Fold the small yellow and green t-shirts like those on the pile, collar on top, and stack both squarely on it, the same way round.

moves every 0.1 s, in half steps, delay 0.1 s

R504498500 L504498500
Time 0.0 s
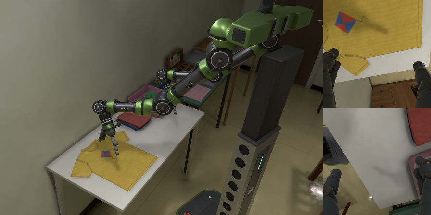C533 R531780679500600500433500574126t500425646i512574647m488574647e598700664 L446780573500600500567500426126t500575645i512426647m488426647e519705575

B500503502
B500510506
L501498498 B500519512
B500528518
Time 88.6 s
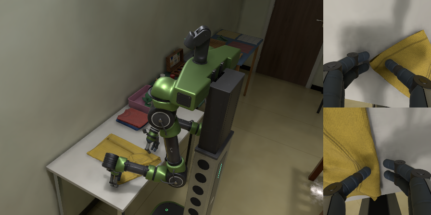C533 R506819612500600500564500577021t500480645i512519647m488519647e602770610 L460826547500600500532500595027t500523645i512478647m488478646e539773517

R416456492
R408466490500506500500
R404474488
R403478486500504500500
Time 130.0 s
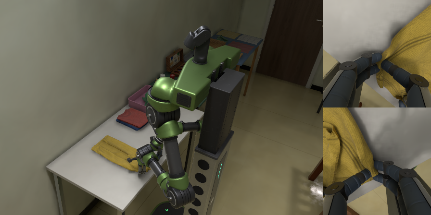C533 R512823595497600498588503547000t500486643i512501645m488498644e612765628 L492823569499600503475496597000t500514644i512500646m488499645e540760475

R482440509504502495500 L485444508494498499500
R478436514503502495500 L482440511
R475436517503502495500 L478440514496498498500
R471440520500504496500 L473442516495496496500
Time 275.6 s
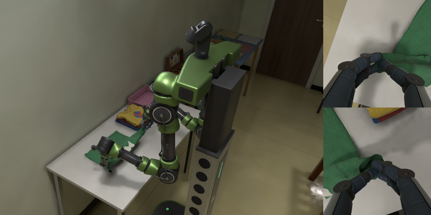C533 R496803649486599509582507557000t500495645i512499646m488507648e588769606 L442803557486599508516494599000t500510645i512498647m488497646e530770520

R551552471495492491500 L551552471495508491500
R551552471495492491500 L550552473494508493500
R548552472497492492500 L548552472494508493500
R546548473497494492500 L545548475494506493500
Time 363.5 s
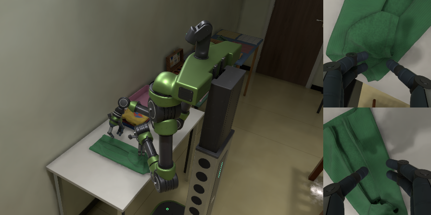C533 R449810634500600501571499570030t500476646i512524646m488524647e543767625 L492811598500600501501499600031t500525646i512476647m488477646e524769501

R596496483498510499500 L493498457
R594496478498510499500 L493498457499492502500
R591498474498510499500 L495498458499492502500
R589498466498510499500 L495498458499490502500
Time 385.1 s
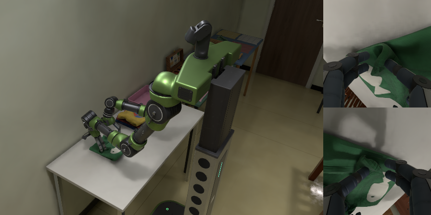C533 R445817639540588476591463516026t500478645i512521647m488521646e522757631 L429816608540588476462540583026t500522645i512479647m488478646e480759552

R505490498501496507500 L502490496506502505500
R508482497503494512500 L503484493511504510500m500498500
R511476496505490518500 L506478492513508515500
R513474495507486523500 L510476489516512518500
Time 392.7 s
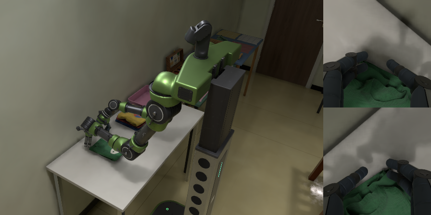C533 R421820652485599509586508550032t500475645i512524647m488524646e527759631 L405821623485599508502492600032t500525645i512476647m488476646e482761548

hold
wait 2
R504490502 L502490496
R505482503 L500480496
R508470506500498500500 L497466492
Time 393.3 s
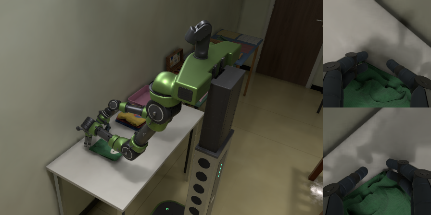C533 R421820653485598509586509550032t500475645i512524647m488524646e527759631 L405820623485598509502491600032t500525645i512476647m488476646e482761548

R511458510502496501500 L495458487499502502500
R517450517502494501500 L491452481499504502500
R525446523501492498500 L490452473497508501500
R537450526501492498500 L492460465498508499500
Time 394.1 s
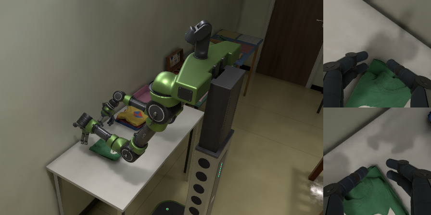C533 R429807658485599509582508556032t500475645i512524647m488524646e532762633 L403809615485599509508493599032t500525645i512476647m488476646e482762545

R568480510498492495500 L518490447495510496500
R569484508498494495500 L521494446495510496500
R571488504498494495500 L524496445495508496500
R572490502498494495500 L524496445495508496500
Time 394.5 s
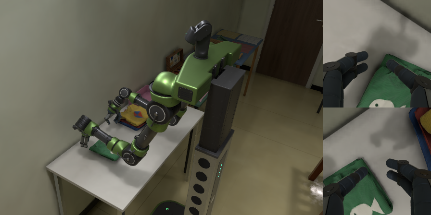C533 R440803661487599507580506560032t500475645i512524647m488524646e539765632 L406807606488599507514495599032t500525645i512476647m488476646e484764541

R570492502498494495500 L525496446495508496500
R565494502498494495500 L523496451495508496500
R558496503498496495500 L522498457497508496500
R546496501498496495500 L516498466497506496500
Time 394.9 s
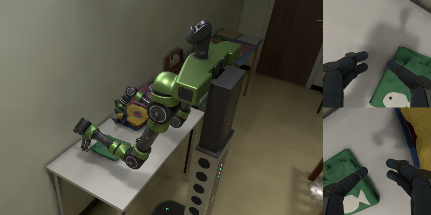C533 R452802661490599506578504562032t500475645i512524647m488524646e546767631 L409807597490599505518496598032t500525645i512476647m488476646e488766537

R535498501 L513498473
R522498499
hold
hold
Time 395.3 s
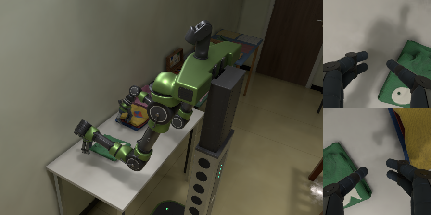C533 R458802661492600505577503564032t500475645i512524647m488524646e550768630 L412807592492600505521497598032t500525645i512476647m488476646e489767535

R503500499
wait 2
R496500494498496499500 L505498503501504498500m500499500
R492500489496492498500 L507500508502506496500
R483500483494486499500 L513500515503510495500
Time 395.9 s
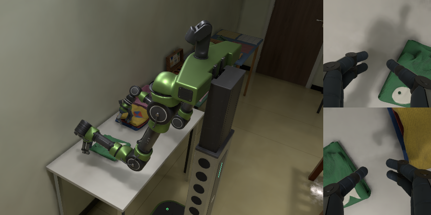C533 R458802661492600504577503564032t500475645i512524647m488524646e550768630 L412807592492600505521497598032t500525645i512476647m488476646e489767535

R475500477493482501500 L518500519505512494500
R468504470490478502500 L523502526506516492500
R464510463488474501500 L526506530507518490500
R461516460487472500500 L528508535507518490500
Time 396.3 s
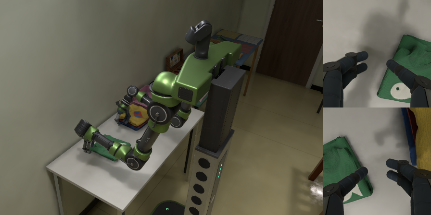C533 R454802658492600500570506571032t500475645i512524647m488524646e546767631 L414807595496600507528494596033t500525645i512476647m488475646e488766536

R462522458487472500500 L530510536507518490500
R462526458488476503500 L529514538509516491500
R465532457490480502500 L528518535508514493500
R469536457494486504500 L526524534505510494500
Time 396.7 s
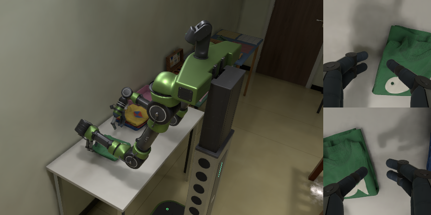C533 R448806651493599491558511580032t500475645i512524647m488524646e539765633 L419809601503599511537488592033t500525645i512476647m488475646e487765538

R475540460496492503500 L523528531
R480544467 L519532526
R486544474 L515534520502502501500
R492536483 L509530513
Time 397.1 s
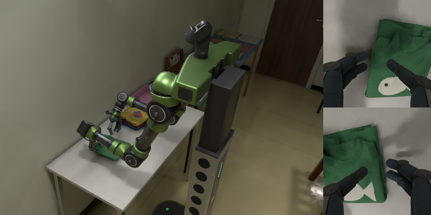C533 R443813644492599488553514584032t500475645i512524647m488524646e536763632 L423814607506599513540485590033t500525645i512476647m488475646e487765540

R496528489 L507522508
R499516493 L505512504500500500500
L504506502
hold
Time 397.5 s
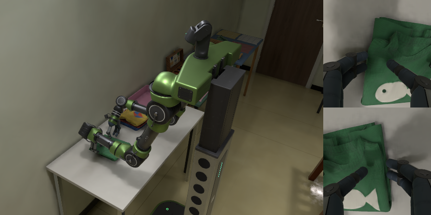C533 R441818642492599488553515584032t500475645i512524647m488524646e536763632 L424818609506599514541485590033t500525645i512476647m488475646e487765540

hold
hold
R502502501 L501502498
R502506501 L501506498
R502512501 L501512498
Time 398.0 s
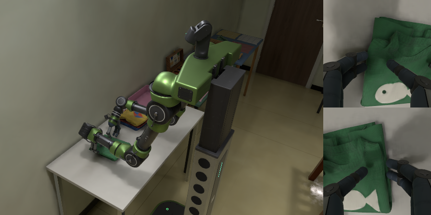C533 R441819642492599488553515584032t500475645i512524647m488524646e536763632 L424819609506599513541485590033t500525645i512476647m488475646e487765540

R504516502 L501516498
R504520502 L501520498
R504520502 L501520498
R504518502 L501518498
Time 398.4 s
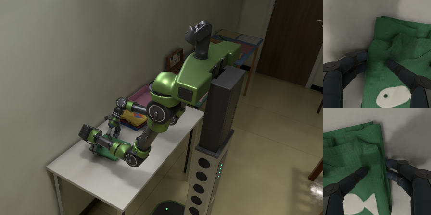C533 R441822642492599488553515584032t500475645i512524647m488524646e536763632 L424822608506599513541485590033t500525645i512476647m488475646e487765540

R502512501 L503512499
R502506501 L502506501
L502502501
hold
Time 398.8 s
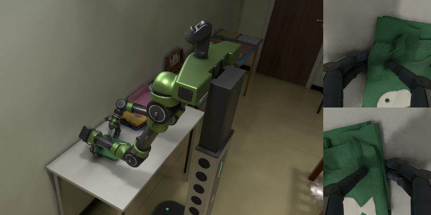C533 R441824642492599488553515584032t500475645i512524647m488524646e536763632 L424824608506599513541485590033t500525645i512476647m488475646e487765540

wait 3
R501502498 L503502499
R501504498
R501506498 L503502499
R501506498 L502502501
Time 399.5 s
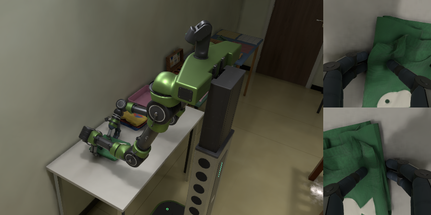C533 R441825642492599488553515584032t500475645i512524647m488524646e535763632 L424824608506599513541485590032t500525645i512476647m488475646e487765540

R501506498
Rt500499501 L500502500
Ri500501500
Rm500501500
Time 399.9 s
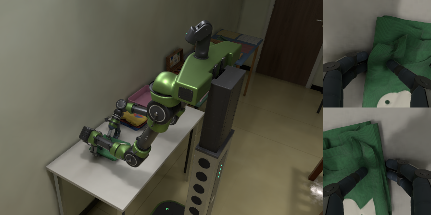C533 R441825642492599488553515584032t500475645i512524646m488524646e535763632 L424825609506599513541485590032t500525645i512476647m488475646e487765540

hold
Lt500501500
Rm500501501
Ri500501501
hold
L502502501
Lt500500501
L502504501
hold
R503504499
Rt500498500 Lt500501500i500499500
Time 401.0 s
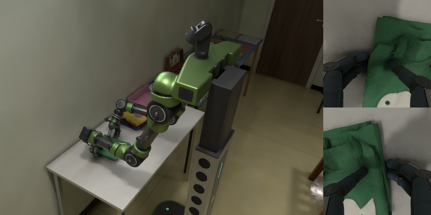C533 R441825642492599488553515584033t500474646i512524647m488524647e535763632 L424825609506599513541485590032t500525646i512476646m488475646e486765540

hold
Ri500502501
Rt500499500
hold
Ri500502500m500502500 Lt500501500
Lm500500501
Rt500504500i500495500m500495500 Lt500495500i500504500m500504500
Rt500505500
Lt500495500i500505500m500505500
Rt500505500i500495500m500495500 Lt500494500i500504500m500504500
R502504501t500505500i500495500m500495500 L503504499i500504500m500504500
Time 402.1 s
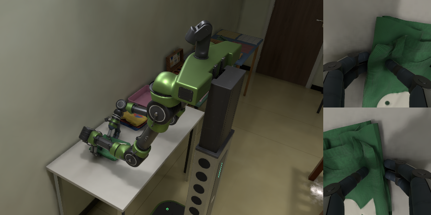C533 R441825642492599488553515584026t500477646i512520647m488520647e535763632 L424825609506599514541485590026t500522646i512480646m488479646e486765540

Rt500501500i500495500m500495500 Lt500497500i500504500m500505500
R502506501i500495500m500495500 Lt500500499i500504500
Ri500495500m500495500 Li500505500m500505500
Ri500495500m500494500 Li500505500m500505500
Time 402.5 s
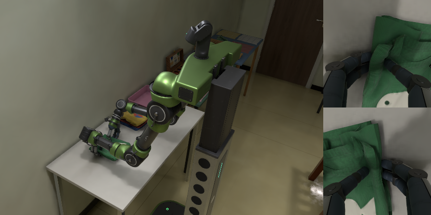C533 R441825642492599487553515584020t500477646i512515647m488515647e535763632 L424825609506599514541485590019t500521646i512484646m488484647e486765540

Ri500495500m500494500 Li500505500m500505500
Ri500494500m500494500 Lt500501500i500505500m500505500
Ri500494500m500494500 L503506499i500505500m500505500
Ri500494500m500494500 Li500505500m500506500
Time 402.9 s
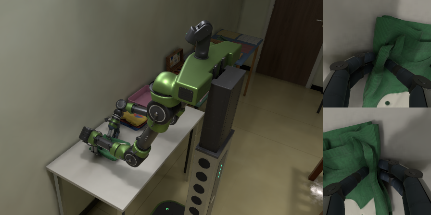C533 R441825642492599487553515584014t500477646i512509647m488509647e535763632 L424825609506599514541485590016t500522645i512489647m488489647e486765540

Ri500494499m500493499 L503504499i500506500m500506500
Ri500498499m500498499 Lt500501501i500506500m500506500
Rt500511497i500492496m500492496 Li500506499m500507499
R503504499t500520493i500486493m500487493 Lt500496499i500504498m500505498
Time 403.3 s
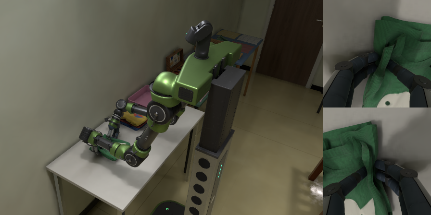C533 R441825642492599487553515584010t500477646i512504647m488504647e535763632 L424825609506599514541485590011t500522645i512494647m488494648e486765540

Rt500525490i500483491m500483491 Lt500486495i500510494m500511494
L503506499t500478491i500516491m500516491
R504506500t500522490 Lt500477491i500516492m500516491
hold
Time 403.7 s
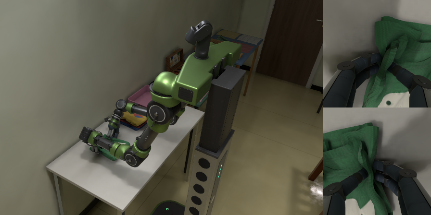C533 R441825642492599487553515584003t500480645i512501645m488500645e535763632 L424825609506599514541485590003t500520644i512499645m488499646e486765540

hold
hold
hold
hold
hold
R504508502
hold
R504506502
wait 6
R504504500 L501502498
R504500500 L501498498499500502500
R503496499502500501500 L501494498
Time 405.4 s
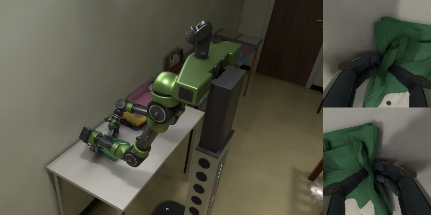C533 R441825642492599487553515584003t500480644i512501645m488500645e535763632 L424825609506599514541485590003t500519644i512500645m488499646e486765540

R503490499 L503488499501500503500
R503484499503498504500 L503482499501498503500
R503480499503498504500 L503478499502498505500
R503478499503500504500 L501476498
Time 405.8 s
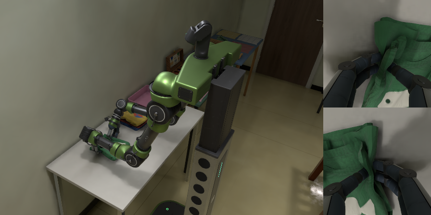C533 R441824642491599488553515584003t500480644i512501645m488500645e536763632 L424824609505599514541485590002t500519644i512500645m488499646e487765540

R502476501503500504500 L501476498502500505500
R500476500505500504500 L500474500
R500476500504500506500 L502476501503500504500
R500478500 L501476503503500504500
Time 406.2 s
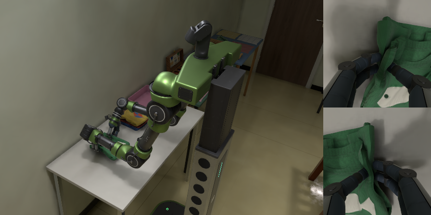C533 R441820642489599490552515584002t500480644i512501645m488500645e537764631 L424820609502599515541485590002t500519644i512500645m488499646e489766539

R501480498503500504500 L502480501
R501482498 L500482500501500503500
R503488499501500503500 L500488500501500503500
R502492501
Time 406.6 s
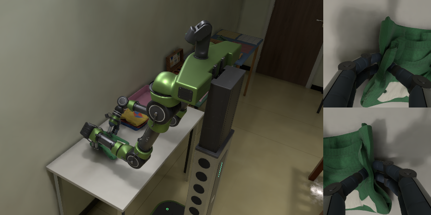C533 R441817642486599492552514584002t500480644i512501645m488500645e538765630 L423817609501599517541485590002t500519644i512500646m488499646e489766539

hold
L503496499
hold
hold
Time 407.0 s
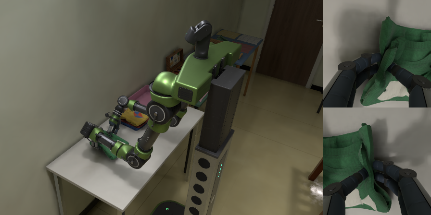C533 R441816642486599491552515584002t500480644i512501645m488500645e539765630 L423816610500599517541485590002t500519644i512500646m488499646e490766539

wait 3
R503494499 L500494500
R501486498502500501500 L500488500
R500476500501500503500 L500478500501500503500
R500468500503502504500 L500468500503500504500
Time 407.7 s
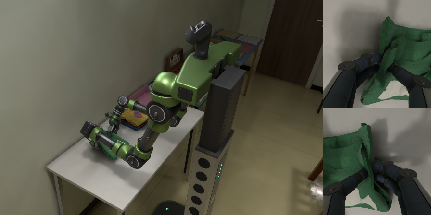C533 R441815642486599492552515584002t500480644i512501645m488500645e539765630 L423815610500599517541485590002t500519644i512500646m488499646e490766539

R499462502502502505500 L499460502502500505500
R499456502502502505500 L496454503504500506500
R498452504502502505500 L496452503
R498450504502502505500 L496452503503500504500
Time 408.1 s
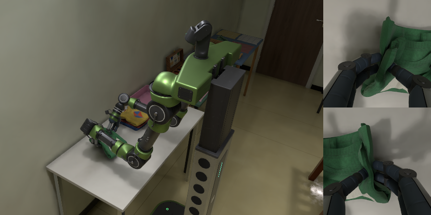C533 R440809642483598493552515584002t500481644i512501645m488500645e539765630 L423809610497598518542485590002t500519644i512500646m488499646e490766539

R496450503504500506500 L494452504503502504500
R496450505504500506500 L494450504504502506500
R496450505 L494450504
R496450505503502504500 L494450504502500505500
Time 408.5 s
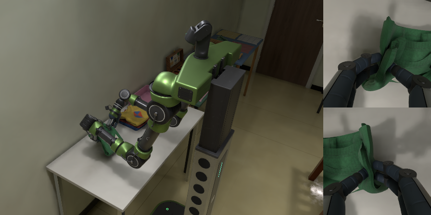C533 R439801643480598495552515584002t500481644i512501645m488500645e539765630 L421801611495598520543484589002t500519644i512500646m488499646e489766539

R496450505503502504500 L494450504503500504500
R496450503502502505500 L494450504503500504500
R495450502 L494452504503500504500
R494450504502500505500 L493452506502502505500
